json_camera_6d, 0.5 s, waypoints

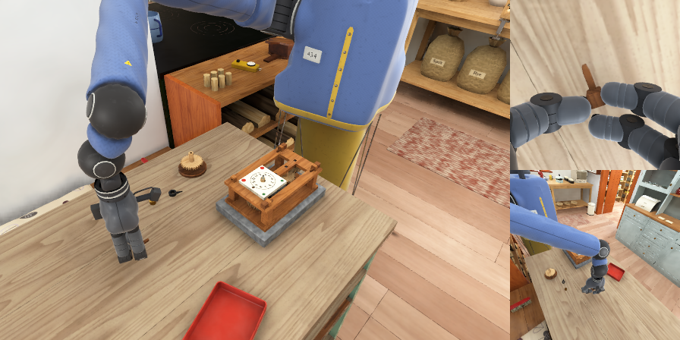R -280 176 751, -3 75 66, 38 62 -69, 2, tips 0 -15 159, 15 14 161, -15 5 158. Base. Camera 687, 4 -76 -65
{"arm": {"position": [-0.280, 0.176, 0.751], "rotation": [0.922, -0.230, 0.311, 0.385, 0.618, -0.686], "gripper": 0.002, "thumb": [0.000, -0.015, 0.159], "index": [0.015, 0.014, 0.161], "middle": [-0.015, 0.005, 0.158]}, "base": [0.000, 0.000, 0.000]}

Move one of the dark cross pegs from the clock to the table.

{"arm": {"position": [-0.325, 0.230, 0.754], "rotation": [0.922, -0.221, 0.319, 0.386, 0.613, -0.690], "gripper": 0.000, "thumb": [0.000, -0.009, 0.155], "index": [0.015, 0.005, 0.157], "middle": [-0.015, 0.005, 0.158]}, "base": [0.000, 0.000, 0.000]}
